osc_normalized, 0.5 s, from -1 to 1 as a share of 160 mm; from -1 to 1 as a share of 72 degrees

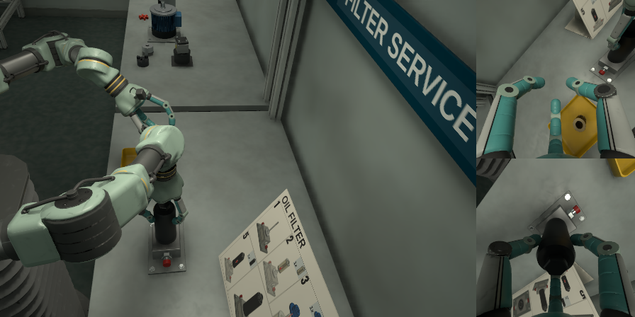R 524 9 151, -1 0 -100, 95 32 -1, 51, tips 0 -34 146, 30 17 146, -28 16 146. L 533 227 251, 68 -30 -67, -41 -91 0, 40, tips 0 28 147, 25 -14 147, -24 -14 146. Base. Camera 521 -607 931, 20 70 -68, 98 -19 10

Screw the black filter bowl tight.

[-0.001, -0.003, -0.001, -0.012, -0.003, -0.810, 0.49, 0.000, 0.000, 0.000, 0.000, 0.000, 0.000, 0.000, 0.000, 0.000, 0.000, 0.000, 0.000, 0.000, 0.000, 0.000, 0.43, 0.000, 0.000, 0.000, 0.000, 0.000, 0.000, 0.000, 0.000, 0.000, 0.000, 0.000, 0.000]
